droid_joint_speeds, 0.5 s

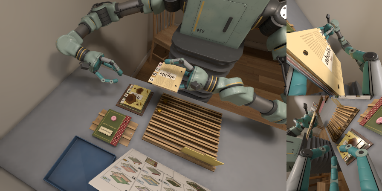R joints 51 65 -50 84 -73 104 -120, 437 -288 143, -14 91 -40, 6 -40 -92, 31, tips 0 -23 146, 21 12 146, -19 11 146. L joints 52 36 -70 128 -108 18 -17, 371 -94 207, 6 -100 -2, 0 -2 100, 65, tips 0 41 147, 35 -20 147, -35 -20 147. Torso joints 317. Base. Camera 770 4 588, -53 -26 -81, -47 88 2

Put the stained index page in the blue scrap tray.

[0.12, -0.05, -0.19, 0.13, -0.47, -0.04, 0.08, 0.80, 0.000, -0.006, 0.005, 0.004, 0.001, 0.005, -0.008, 0.006, 0.006, -0.53, 0.45, 0.54, 0.10, 1.22, 0.36, -1.47, 0.54, 0.000, 0.000, 0.000, 0.000, 0.000, 0.000, 0.000, 0.000, 0.000, 0.000, 0.000, 0.000, 0.000]
